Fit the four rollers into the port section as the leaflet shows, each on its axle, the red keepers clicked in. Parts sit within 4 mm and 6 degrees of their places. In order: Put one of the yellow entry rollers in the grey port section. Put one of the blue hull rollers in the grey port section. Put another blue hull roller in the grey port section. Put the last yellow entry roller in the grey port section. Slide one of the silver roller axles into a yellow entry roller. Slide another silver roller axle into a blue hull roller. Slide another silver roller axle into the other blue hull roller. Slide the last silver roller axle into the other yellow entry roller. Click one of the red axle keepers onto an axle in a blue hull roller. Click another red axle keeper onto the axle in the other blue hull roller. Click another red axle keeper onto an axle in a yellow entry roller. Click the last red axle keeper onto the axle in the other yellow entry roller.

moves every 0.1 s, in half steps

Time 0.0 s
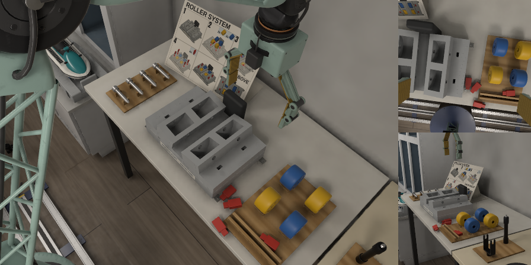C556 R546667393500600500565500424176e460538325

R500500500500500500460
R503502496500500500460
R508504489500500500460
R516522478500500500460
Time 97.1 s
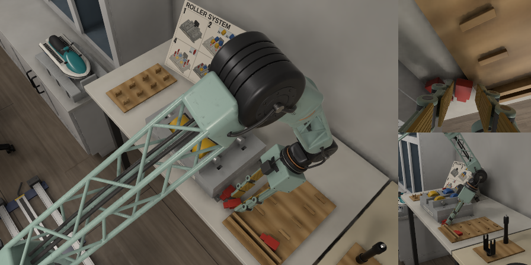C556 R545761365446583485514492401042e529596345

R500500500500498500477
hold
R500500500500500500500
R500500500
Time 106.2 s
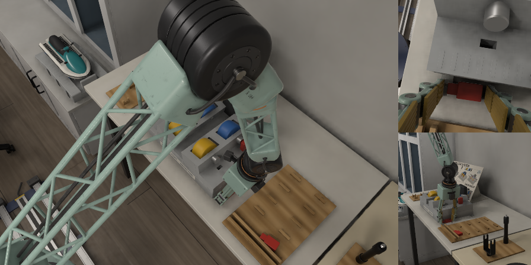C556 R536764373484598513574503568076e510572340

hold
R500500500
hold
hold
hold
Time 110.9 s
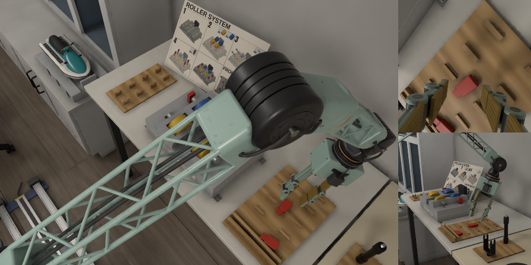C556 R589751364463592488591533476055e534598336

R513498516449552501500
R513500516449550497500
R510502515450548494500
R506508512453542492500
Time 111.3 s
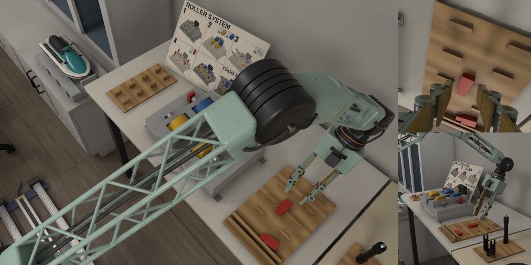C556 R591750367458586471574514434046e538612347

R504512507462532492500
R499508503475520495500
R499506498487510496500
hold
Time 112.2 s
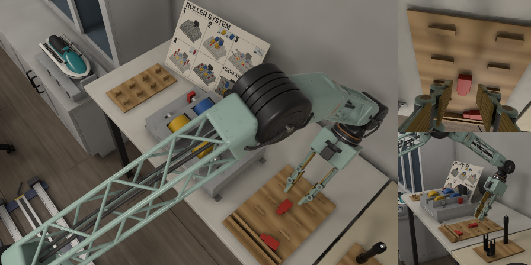C556 R591753367457582463565500424046e540620352

R486526489
R481532485500502500500
R482532487
R486524489
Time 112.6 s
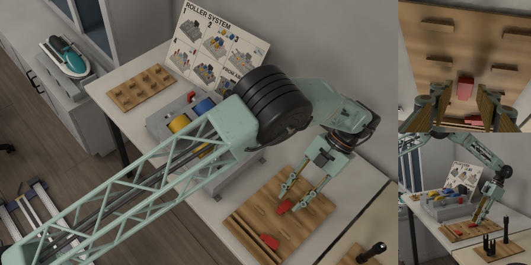C556 R587759365456582463564500423046e540620352

R490516494500500500500
R495510494
hold
hold
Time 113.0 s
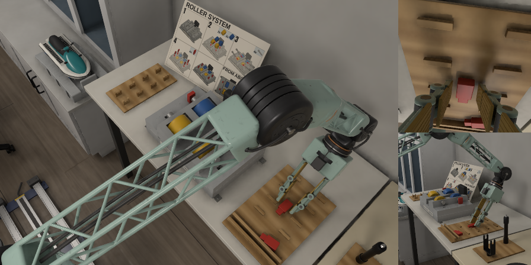C556 R586761364456582463564500423046e540620352

R500500500500500500473
R500500500
hold
hold
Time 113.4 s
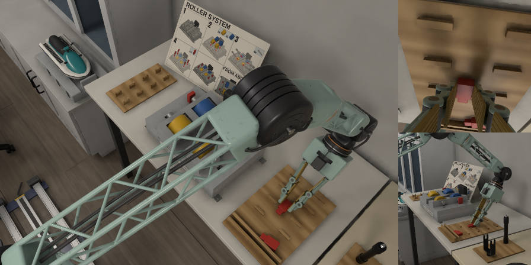C556 R586761364456582463564500423029e540620352

hold
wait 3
R502490504
R503478505504498503500
R500460509517490511500
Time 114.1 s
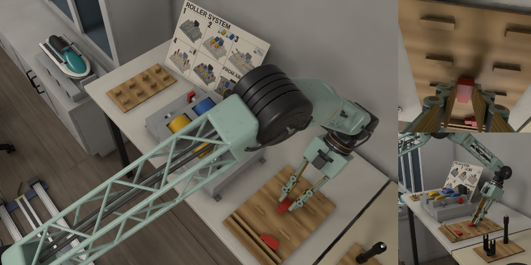C556 R587759364456582463565501424029e540619352

R490448512532480522500
R474444515547472530500
R457448517559468535500
R445454519565468534500
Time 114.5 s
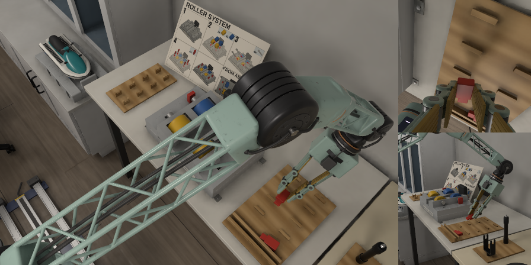C556 R583749367448582476575530441029e539611345

R439458522567470531500
R435464522571470524500
R435468522572472517500
R432472521571476511500
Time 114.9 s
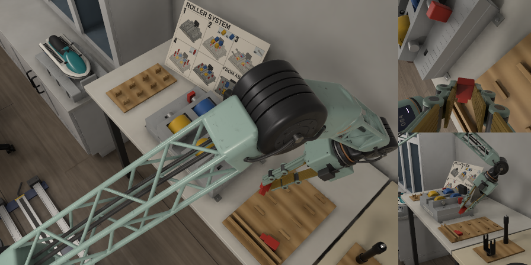C556 R567740373436576504576564491029e537601335

R432474521570478505500
R432476521569480498500
R432478521566482493500
R434482520563486488500
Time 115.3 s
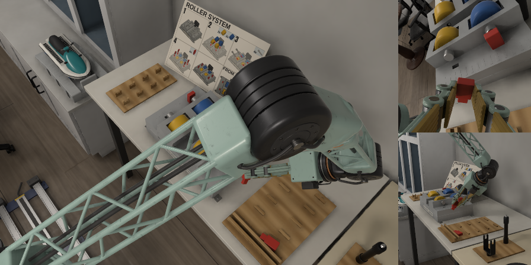C556 R552736377434569530575556535029e533590326

R437486521559488483500
R437490521554488479500
R439498522551490476500
R442504523547492474500
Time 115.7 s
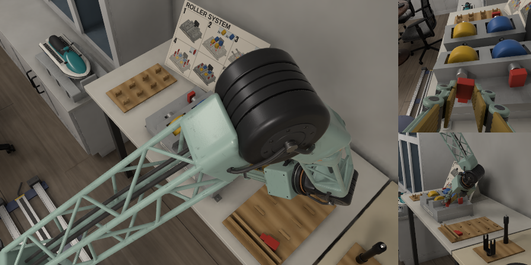C556 R540734382439563549576529558029e528582320

R454508519539494475500
R471510513525496483500
R486508507513498491500
hold
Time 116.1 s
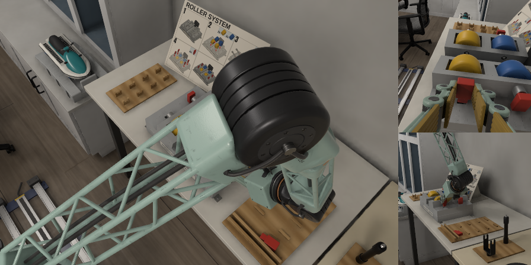C556 R532736386447558562576500564029e527581318

R497500499
hold
hold
R500502500500498500500
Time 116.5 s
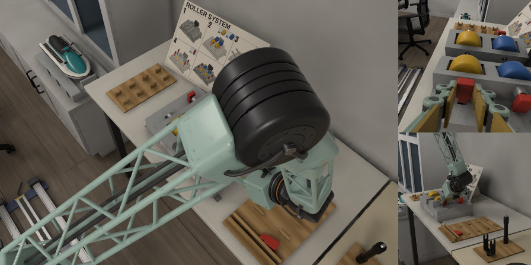C556 R531736386447557562576500565029e527581318

R501506502
R501512502
R500516500
R500518500
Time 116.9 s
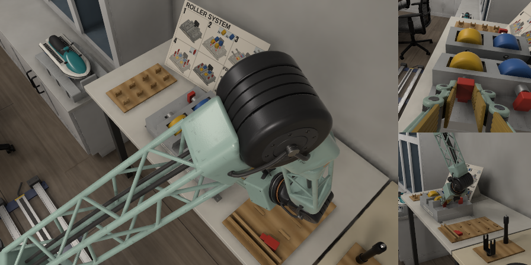C556 R531738386446557562576500565029e529583319

R500520500
R500522500497500499500
R500520500496500497500
R500516500
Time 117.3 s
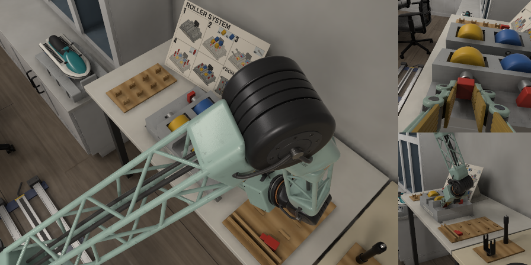C556 R531742386446557562576500565029e531585320

R500516500495502498500
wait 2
R500510500496500497500
R500506500499500498500
R500502500
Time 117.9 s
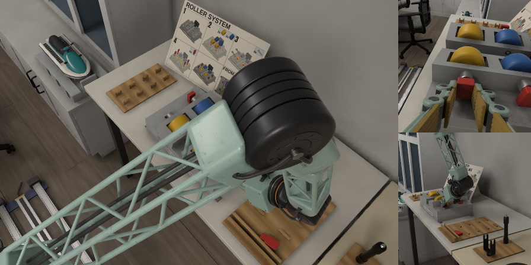C556 R531742386446557562576500565029e531586320

R501498502
hold
R500498500500500500500
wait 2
R500500500500500500517
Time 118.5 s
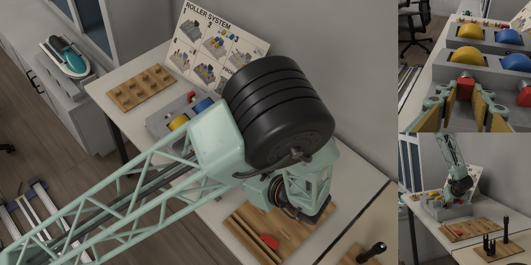C556 R531742386446558562576500566029e531585320

hold
R500502500
hold
hold
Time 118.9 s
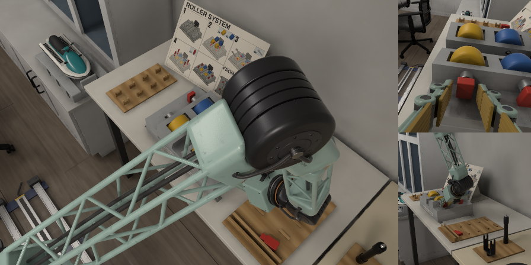C556 R531742386446558562576500566046e531586320

hold
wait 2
R503492496
R509484491498500501500
R519474477487504505500
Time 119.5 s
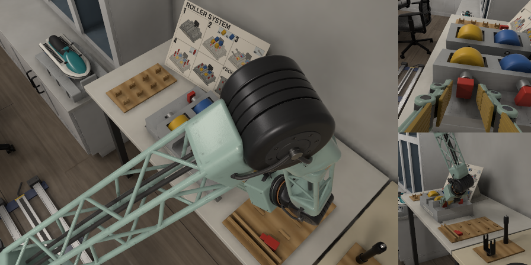C556 R533740384446558561576502565046e530584319

R527470466472508507530
R534474453460514509500
R538488447449520510500
R541498443444526509500
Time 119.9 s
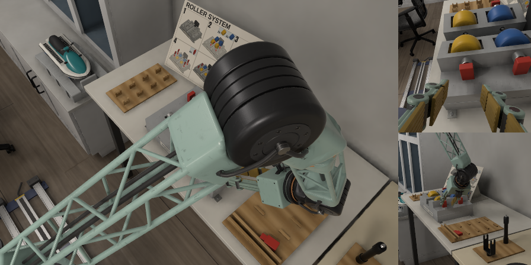C556 R540736374448571548583527550068e524576316

R541502441442528505500
R544506437442532501500
R546512436444534495500
R545514434445538490500
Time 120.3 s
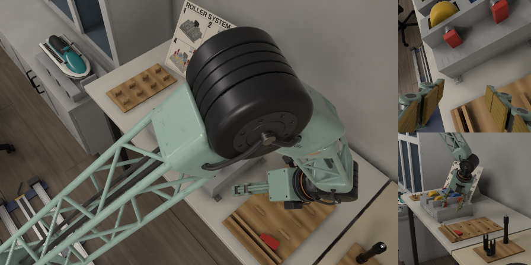C556 R549737360457586528590541513076e519571316

R545516434450542485500
R545520434452542482500
R547524433457544477500
R546526436463546472500
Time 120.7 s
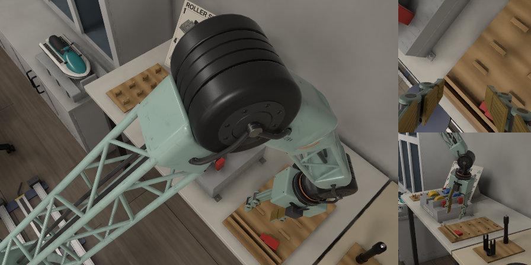C556 R559742346475596512591528470076e514567315

R542530438468546469500
R539536444475546468500
R533538454481540472500
R519526472487526480500
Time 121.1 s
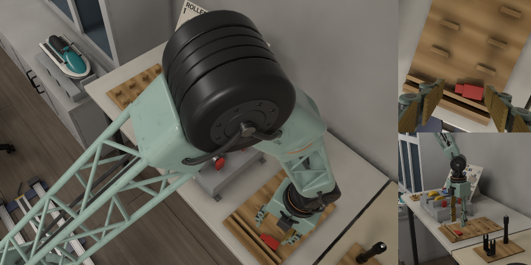C556 R566749335493600503581507442076e512565315

R510518488493514486500
hold
hold
hold
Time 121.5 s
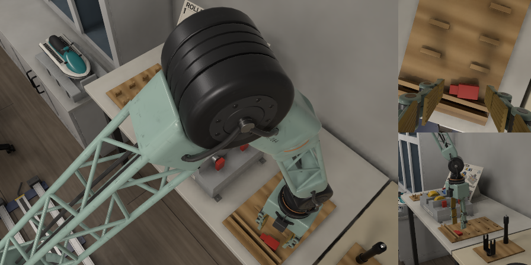C556 R568751334500600501577501437076e512564315

hold
R500508500
R500518500
R500532500
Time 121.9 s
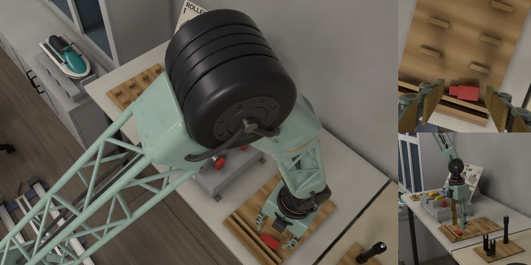C556 R568754334500600500578500437076e513566316

R500540500
R500540500
R500530500
R499520498
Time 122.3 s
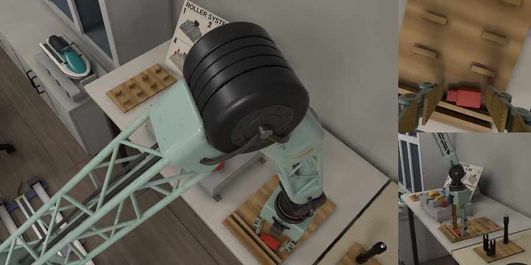C556 R567761334499600500578500437076e518571318

R499512498
R500504500
hold
R500500500500500500475
R500500500
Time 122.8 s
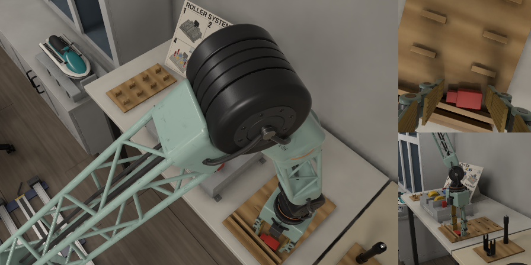C556 R567763334500600500578500437076e519572318

hold
hold
hold
hold
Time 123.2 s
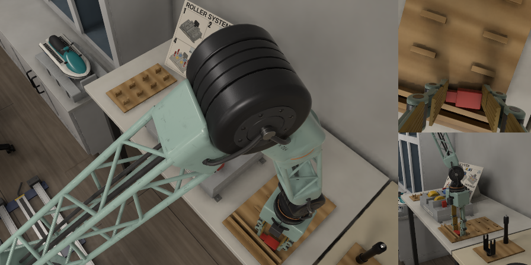C556 R567763334500600500578500437061e519572318

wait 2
R500490500
R500480500500496500500
R500468504500480500500
R503466510500464500500
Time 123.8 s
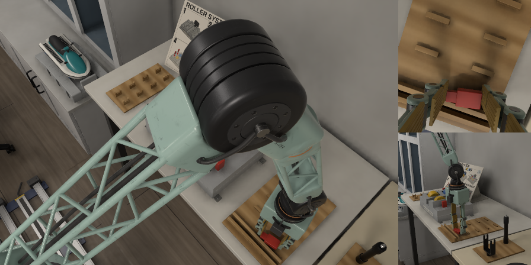C556 R568759334500600500582500442061e516569317

R504474521498444501500
R506484529498430501500
R507494535498426501500
R506500538500424500500
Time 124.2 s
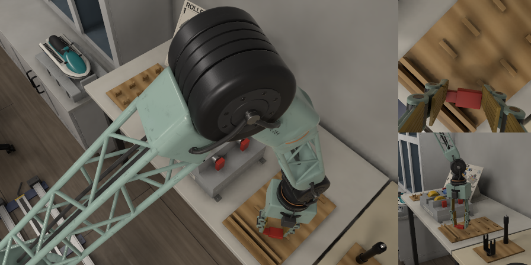C556 R569754340500600499599500488061e513568321

R508506537502424499500
R506510533503426501500
R504514529503428501500
R506520524502434499500
